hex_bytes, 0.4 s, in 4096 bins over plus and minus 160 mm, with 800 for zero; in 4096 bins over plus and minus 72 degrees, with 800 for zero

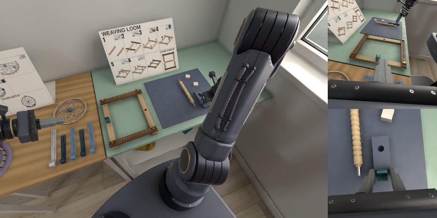R 225 662 502, -14 92 35, 93 0 36, 33. L -405 522 296, 79 41 45, 50 0 -87, 0. Base. Head -35 56. Camera 702, 0 83 56, 100 0 0

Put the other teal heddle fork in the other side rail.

8008008007FD7FF806FF0800800800800800800FFF800800800800800
